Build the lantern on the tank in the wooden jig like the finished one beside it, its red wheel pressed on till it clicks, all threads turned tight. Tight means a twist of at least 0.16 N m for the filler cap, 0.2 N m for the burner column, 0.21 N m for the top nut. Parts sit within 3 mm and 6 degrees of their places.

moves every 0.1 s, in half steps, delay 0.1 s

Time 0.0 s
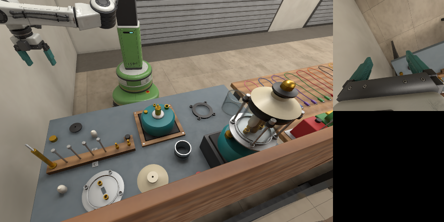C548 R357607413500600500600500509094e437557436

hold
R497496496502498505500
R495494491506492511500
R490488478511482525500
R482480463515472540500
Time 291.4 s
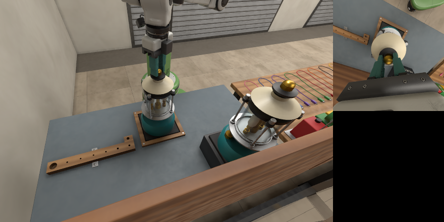C548 R496584369499600500576500565027e511537450

R503498499498616499500
R503498499500610500510
R503498499500572500509
hold
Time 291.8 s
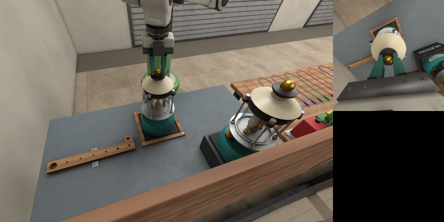C548 R496584369500600501600500502027e511537450

hold
hold
hold
hold
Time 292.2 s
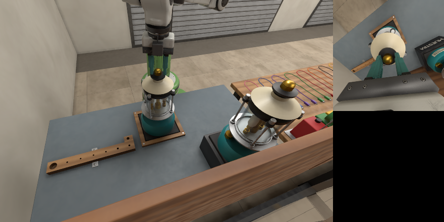C548 R497584369500600500600500497036e511537449

hold
R500500500500454500500
R500500500500406500500
R500500500500384500500
R500500500500384500500
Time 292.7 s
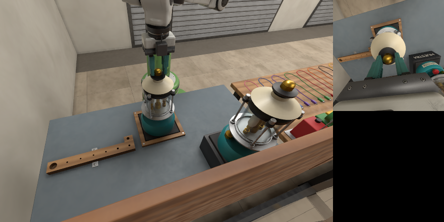C548 R497584369500600500588500548036e511537450

R500500500500384500500
R499500502500382500500
R499500502500382500500
R500500500500384500500
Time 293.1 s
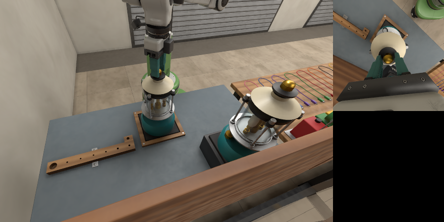C548 R496584369500600500522500598036e510537450

R500498500500384500500
R500498500500382500500
R500498500500382500500
R502500501500382500500
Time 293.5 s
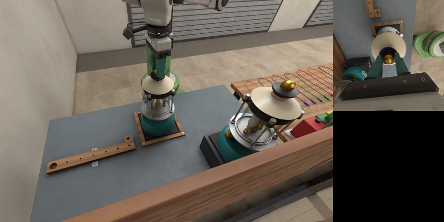C548 R496584369500600500451500587036e510538450

R502500501500384500500
R499500502500384500500
R498500499500382500500
R498500499500382500500
